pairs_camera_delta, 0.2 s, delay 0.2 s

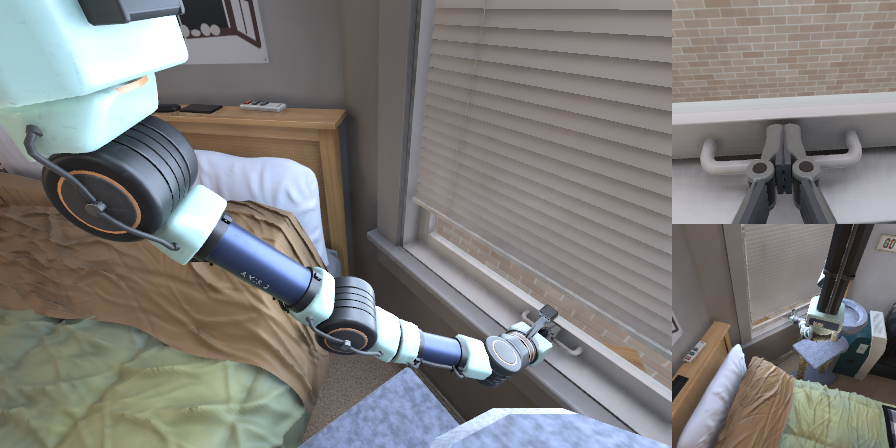R 489 242 700, 84 -7 53, 49 49 -72, 0. Base. Camera 1385, -8 -78 -62

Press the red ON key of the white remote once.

position x=-56 y=-27 z=-30 rotation rx=-1.1 ry=-2.5 rz=+0.9 | base forward=+0 left=+0 turn_left=+0.0
